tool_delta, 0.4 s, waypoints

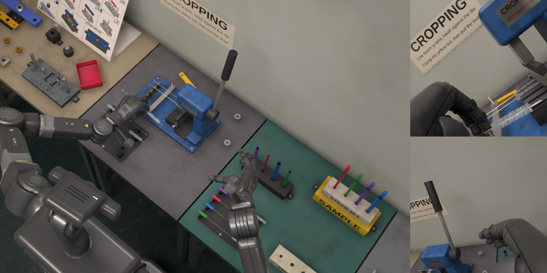R 130 1412 636, -53 55 65, 75 -5 66, 96, tips 15 -12 123, 21 106 124, 4 106 125, -13 107 122, -28 104 102. L -144 1719 995, 36 81 46, -51 58 -64, 0, tips 15 -39 124, 24 -52 125, 6 -54 125, -10 -40 63, -22 -39 57. Base. Camera 1799, 4 89 46, 100 -5 0

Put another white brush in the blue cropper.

R500500500500500500500 L514444553500500501501t500498500i499501500m500501500r500500500l500500501
